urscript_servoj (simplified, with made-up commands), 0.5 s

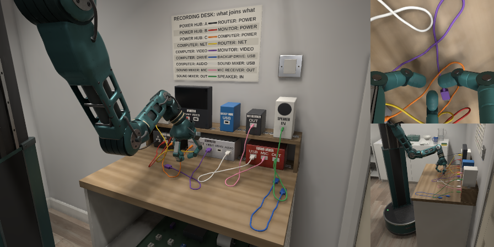R joints -66 20 89 -37 -89 -118, 321 379 59, 3 4 -100, -100 2 -3, 21, tips 0 -19 136, 16 9 135, -16 9 136. Torso joints 710. Base. Camera 261 -478 430, 8 96 -26, 100 -8 -2
servoj([-1.1552, 0.3427, 1.5607, -0.6449, -1.5476, -2.0566])
rq_move(219)
set_thumb([0.000, -0.019, 0.136])
set_index([0.016, 0.009, 0.135])
set_middle([-0.016, 0.009, 0.136])
set_torso([0.710])
set_base([0.000, 0.000, 0.0000])

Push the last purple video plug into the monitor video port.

servoj([-1.1787, 0.3210, 1.5821, -0.6381, -1.5954, -2.0730])
set_thumb([0.000, -0.019, 0.137])
set_index([0.016, 0.009, 0.137])
set_middle([-0.016, 0.009, 0.137])
set_base([0.000, 0.000, -0.0002])
